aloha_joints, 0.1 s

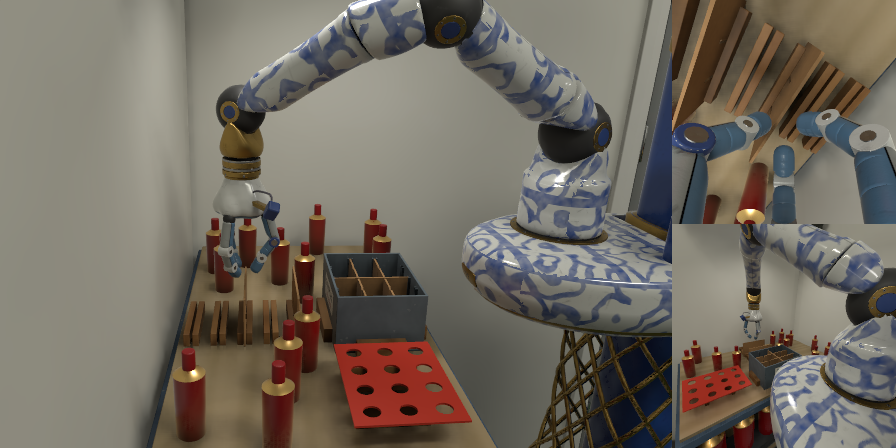R joints -26 55 -43 84 41 58 -27, 600 -6 127, 0 0 -100, 100 0 0, 24, tips 0 -20 147, 17 10 146, -17 10 146. Torso joints 578. Base. Camera 583 880 485, -14 -94 -31, -99 14 4
[-0.448, 0.962, -0.747, 1.458, 0.721, 1.011, -0.480, 0.17, 0.000, -0.020, 0.147, 0.017, 0.010, 0.146, -0.017, 0.010, 0.146, 0.578, 0.000, 0.000, 0.000]

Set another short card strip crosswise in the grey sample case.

[-0.449, 0.967, -0.747, 1.456, 0.722, 1.012, -0.472, 0.17, 0.000, -0.020, 0.147, 0.017, 0.010, 0.147, -0.018, 0.010, 0.146, 0.578, 0.000, 0.000, 0.000]
